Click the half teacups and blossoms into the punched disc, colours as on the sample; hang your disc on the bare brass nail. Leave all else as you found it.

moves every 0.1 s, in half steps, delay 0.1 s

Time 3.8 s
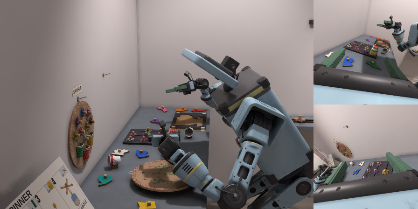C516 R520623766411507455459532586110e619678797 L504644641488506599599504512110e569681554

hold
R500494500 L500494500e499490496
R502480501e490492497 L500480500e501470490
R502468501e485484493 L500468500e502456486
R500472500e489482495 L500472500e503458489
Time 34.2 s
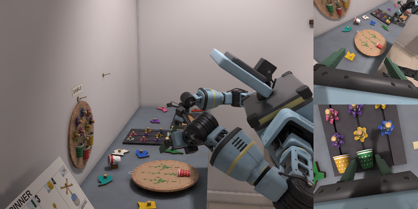C516 R521679731461592506514500599053e617632744 L515620535471557577594500535110e589627460

R500508500
hold
hold
R502500501500500500493
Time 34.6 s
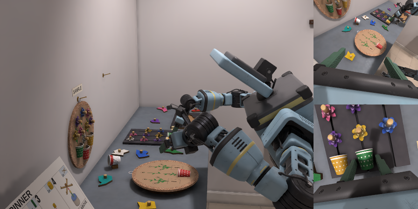C516 R521681730461592506514500599053e617633744 L515620535471557577594500535110e589627460

hold
R500500500500500500493
hold
R500500500500500500493
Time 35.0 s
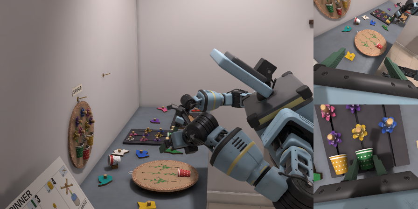C516 R521681731461592506514500599040e618633744 L515620535471557577594500535110e589627460

hold
hold
hold
R500482500500500500493
R499460498500500500504
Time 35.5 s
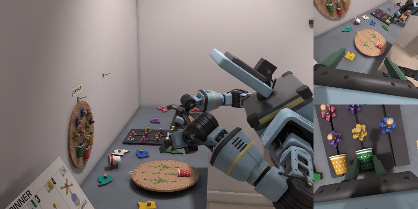C516 R521681731461592506514500599038e618633744 L515620535471557577594500535110e589627460

R498434491e493476502
R498418479e487474500
R498426451
R496446422
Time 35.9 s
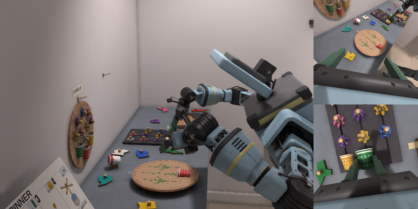C516 R521668728461592506514500599038e616629744 L515620535471557577594499535110e589627460

R495468405
R495482398
R496492394
R496498396
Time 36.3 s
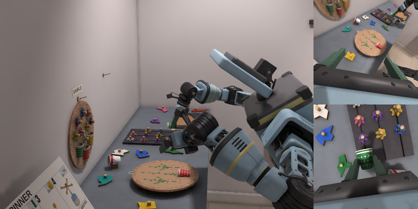C516 R520660709461592506514500599038e607628742 L515620535471557577594500535110e589627460

R496500394
R496500394e434504463
R496502394e433500459
R498502397
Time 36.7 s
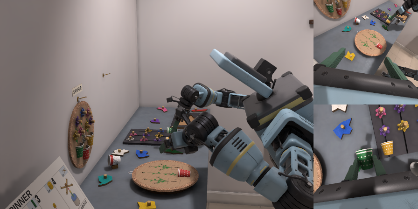C516 R519660686461592506514500599038e593630735 L515620535471557577594500535110e589627460

R498500397
R496500394
R496500394
R496500394
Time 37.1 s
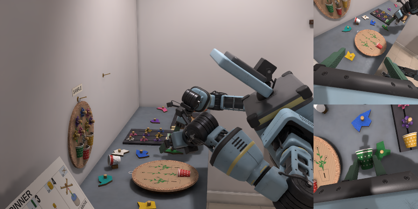C516 R519660663461592506514500599038e578631723 L515620535471557577594500535110e589627460

R496498394e439482425
R496500394e445466427
R496500394e449474420
R498500395e456474418
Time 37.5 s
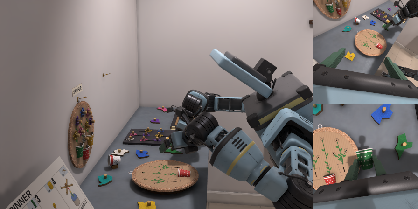C516 R518660640461592506514500599038e564628707 L515620535471557577594500535110e589627460

R496500394e460468411
R496500396500502500500e466476406
R496500394
R498500397
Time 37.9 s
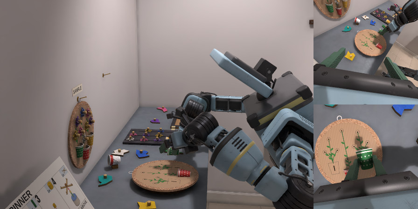C516 R517660617462592507515499599038e555622687 L515620535471557577594500535110e589627460

R498508397
R497516399
R499530408
R498540424
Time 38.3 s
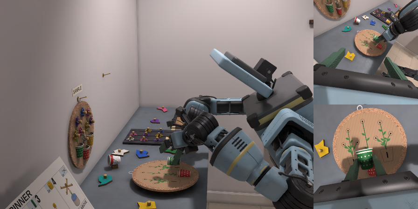C516 R516662594462592507516499599038e552622665 L515620535471557577594500535110e589627460

R497542453
R498534479
R499520496
hold
